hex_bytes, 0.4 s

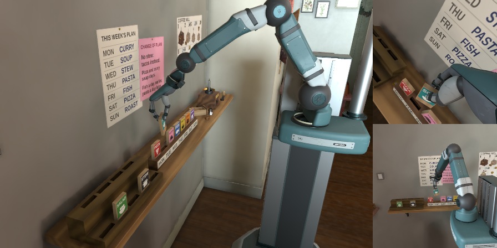R -99 418 1055, 8 99 -7, -98 9 15, 8, tips 15 35 125, 21 58 126, 4 59 125. Base. Camera 607, 0 39 92, 100 0 0

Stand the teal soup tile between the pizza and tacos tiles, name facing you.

7BF7F983E72E94F9A2FFF8057E280580080D800800800800800800800
